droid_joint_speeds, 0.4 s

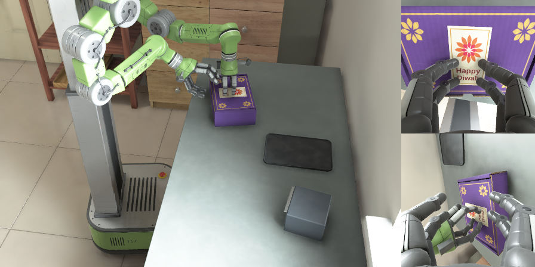R joints -49 -66 56 109 109 88 38, 381 -114 172, 77 -15 -61, -60 12 -79, 69, tips 18 -43 147, 18 42 147, -18 42 147, -18 -42 147. L joints -31 -7 61 48 134 127 -103, 466 -31 97, 2 0 -100, 2 -100 0, 30, tips 18 23 147, 18 -23 147, -18 -22 146, -18 23 147. Torso joints 800. Base. Camera 314 -1572 1208, 2 75 -66, 100 -3 -1

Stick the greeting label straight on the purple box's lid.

[0.03, 0.01, 0.00, 0.00, 0.02, -0.02, -0.01, 0.45, 0.000, 0.000, 0.000, 0.000, 0.000, 0.000, 0.000, 0.000, 0.000, 0.000, 0.000, 0.000, 0.00, 0.05, -0.14, -0.01, 0.09, -0.15, 0.09, 0.76, 0.000, 0.000, 0.000, 0.000, 0.000, 0.000, 0.000, 0.000, 0.000, 0.000, 0.000, 0.000, -0.001, 0.000, 0.000, 0.000]
